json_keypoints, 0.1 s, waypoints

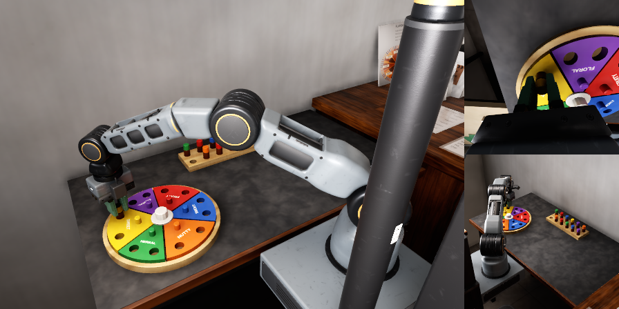R 474 443 63, 0 0 -100, 27 -96 0, 19. Base. Camera -251 493 621, 74 -41 -53, -50 -87 -3
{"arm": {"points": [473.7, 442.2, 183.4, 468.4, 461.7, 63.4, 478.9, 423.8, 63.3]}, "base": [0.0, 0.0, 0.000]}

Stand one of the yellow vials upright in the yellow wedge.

{"arm": {"points": [473.9, 442.6, 183.0, 471.0, 452.2, 63.0, 476.2, 432.9, 63.0]}, "base": [0.2, 0.0, 0.000]}
